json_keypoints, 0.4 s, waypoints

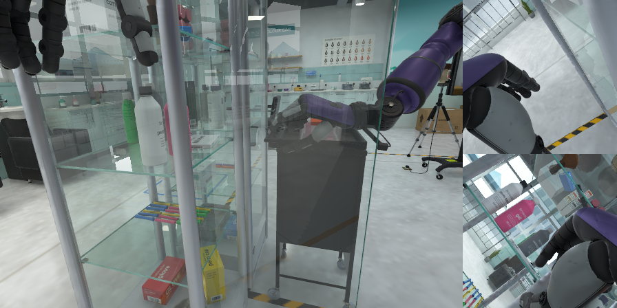R 647 -559 343, 79 -8 -61, 59 34 73, 38, tips 27 35 218, 27 122 219, 11 76 129, -17 70 115, -37 69 104. L 872 -29 589, 0 0 -100, -100 0 0, 168, tips 26 19 216, 37 -182 218, 7 -183 219, -22 -184 213, -49 -181 180. Camera 544 287 540, 31 -91 -28, -95 -31 -4
{"right": {"points": [552.0, -548.7, 416.1, 629.8, -568.7, 322.3, 664.2, -548.9, 364.4], "thumb": [26.6, 34.6, 217.7], "index": [27.0, 121.6, 219.5], "middle": [10.7, 75.8, 129.3], "ring": [-17.1, 70.2, 115.2], "little": [-37.2, 68.6, 104.2]}, "left": {"points": [871.6, -28.7, 709.2, 778.1, -29.1, 588.8, 966.1, -28.6, 589.6], "thumb": [26.4, 18.6, 216.2], "index": [36.8, -182.5, 218.3], "middle": [7.0, -183.1, 219.2], "ring": [-21.9, -183.9, 212.8], "little": [-49.0, -180.9, 180.0]}}

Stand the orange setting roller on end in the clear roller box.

{"right": {"points": [606.6, -437.1, 312.2, 665.8, -478.6, 212.7, 702.9, -447.9, 236.5], "thumb": [26.5, 40.3, 217.9], "index": [26.9, 122.6, 219.8], "middle": [10.7, 75.8, 130.3], "ring": [-18.1, 70.2, 115.9], "little": [-37.3, 68.6, 103.9]}, "left": {"points": [872.3, -28.8, 708.7, 778.4, -28.9, 588.6, 966.4, -28.5, 588.8]}}
